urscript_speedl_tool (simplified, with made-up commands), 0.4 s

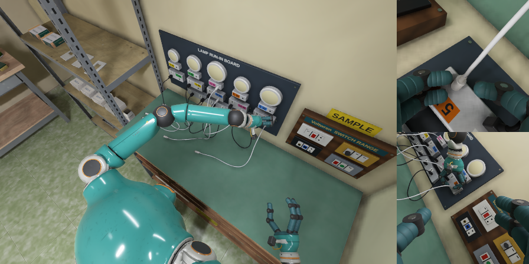R 240 765 178, 2 -7 100, 52 -85 -7, 79, tips 0 -48 146, 12 47 147, -12 48 147. L 270 824 575, 70 65 29, -71 66 23, 25, tips 0 21 129, 12 -19 131, -12 -24 130. Base. Camera 1024, -6 83 55, 100 7 0

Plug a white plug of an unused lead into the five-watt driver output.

right: speedl(in_tool([0.000, 0.000, 0.000, 0.00, 0.00, 0.00]), a=5)
right: rq_move(94)
right: set_thumb([0.000, 0.000, 0.000])
right: set_index([0.000, 0.000, 0.000])
right: set_middle([0.000, 0.000, 0.000])
left: speedl(in_tool([0.001, -0.010, -0.093, 0.00, 0.00, 0.00]), a=5)
left: rq_move(200)
left: set_thumb([0.000, 0.000, 0.000])
left: set_index([0.000, 0.000, 0.000])
left: set_middle([0.000, 0.018, -0.002])
set_base([0.000, 0.000, 0.000])
